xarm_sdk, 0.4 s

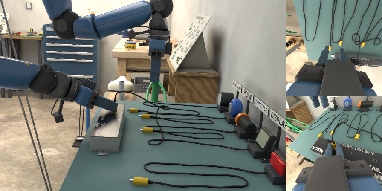R 375 11 920, 79 44 -42, 49 -87 0, 13. L 507 118 991, -3 0 -100, -9 -100 0, 36. Base. Camera 456 -947 1201, 1 97 -25, 100 0 4
right.set_servo_cartesian([374.8, 10.5, 920.1, 179.5, -64.9, 29.9])
right.set_gripper_position(118)
left.set_servo_cartesian([506.7, 118.2, 991.3, 179.9, 1.9, -5.3])
left.set_gripper_position(326)
base.move(0.0, 0.0, 0.0)

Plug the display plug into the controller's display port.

right.set_servo_cartesian([374.9, 10.5, 919.8, 179.5, -64.9, 29.9])
right.set_gripper_position(326)
left.set_servo_cartesian([506.8, 118.1, 991.4, 179.9, 1.9, -5.3])
base.move(0.1, 0.1, 0.0)
